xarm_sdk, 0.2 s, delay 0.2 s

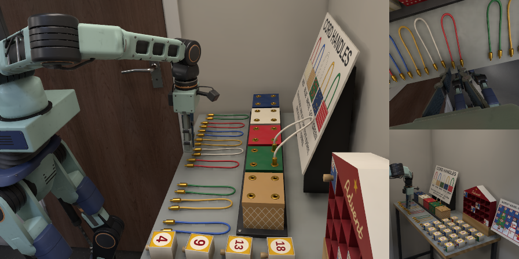R 480 82 67, -7 0 -100, 3 -100 0, 20. Base. Camera 725 -816 584, -22 86 -45, 98 19 -11
arm.set_servo_cartesian([479.7, 81.8, 66.7, 180.0, 4.0, 1.7])
arm.set_gripper_position(126)
base.move(0.0, 0.0, 0.0)

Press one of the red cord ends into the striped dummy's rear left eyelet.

arm.set_servo_cartesian([493.4, 83.9, 33.9, 180.0, 4.2, 0.9])
base.move(0.0, 0.1, 0.0)
